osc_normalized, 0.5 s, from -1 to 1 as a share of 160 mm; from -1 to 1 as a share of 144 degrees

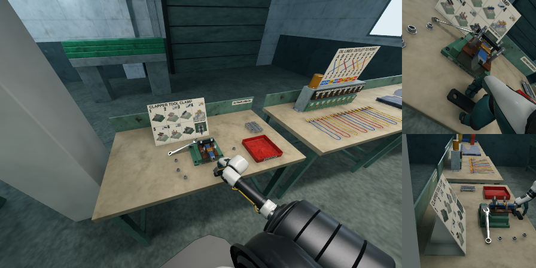R 394 -413 865, 0 0 -100, 96 -27 0, 42, tips 15 18 124, 24 75 125, 7 75 125, -10 41 60, -22 40 55. Base. Camera 62 -51 1568, 65 -41 -65, -53 -85 0

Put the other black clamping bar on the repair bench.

[0.010, -0.002, 0.140, 0.000, 0.000, 0.000, 0.10, 0.000, 0.000, 0.000, 0.000, 0.000, 0.000, 0.000, 0.000, 0.000, 0.001, 0.002, 0.010, 0.005, -0.001, 0.015, 0.000, 0.000, 0.000]
